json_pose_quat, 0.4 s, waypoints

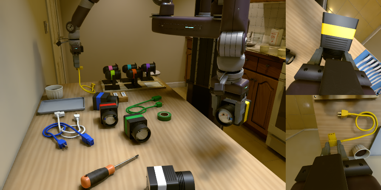R 398 -567 124, 1 0 -100, 29 96 0, 26. L 365 402 132, -17 -1 -98, -4 100 -1, 61. Base. Camera 978 703 434, -62 -70 -35, -75 66 0
{"right": {"position": [0.398, -0.567, 0.124], "rotation": [0.005, 0.148, 0.989, 0.000], "gripper": 0.026}, "left": {"position": [0.365, 0.402, 0.132], "rotation": [0.087, 0.019, -0.996, 0.005], "gripper": 0.061}, "base": [0.000, 0.000, 0.000]}

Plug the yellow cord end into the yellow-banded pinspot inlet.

{"right": {"position": [0.397, -0.566, 0.134], "rotation": [0.005, 0.148, 0.989, 0.001], "gripper": 0.000}, "left": {"position": [0.366, 0.402, 0.143], "rotation": [0.089, 0.019, -0.996, 0.005], "gripper": 0.051}}
